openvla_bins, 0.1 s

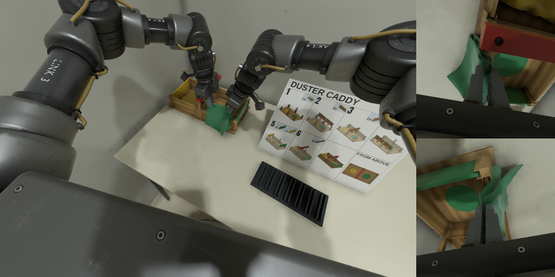R 94 -124 654, -19 34 92, -53 75 -39, 3. L 10 -158 679, 16 52 84, 47 -79 39, 9. Head 15 55. Camera 593, 0 -57 -82

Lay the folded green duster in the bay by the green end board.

133 123 137 130 129 128 12 133 123 137 130 129 127 10 128 128
